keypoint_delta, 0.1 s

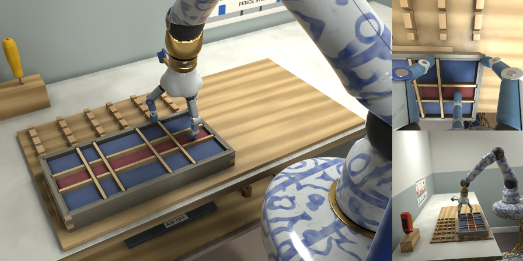R -38 559 789, -7 99 12, 100 7 3, 99, tips 0 -58 147, 50 29 147, -50 29 146. Base. Camera 1427, 0 60 80, 100 0 0

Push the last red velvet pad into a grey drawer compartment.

R501497500503500500494499500t500500500i499500500m500500501 B500500500
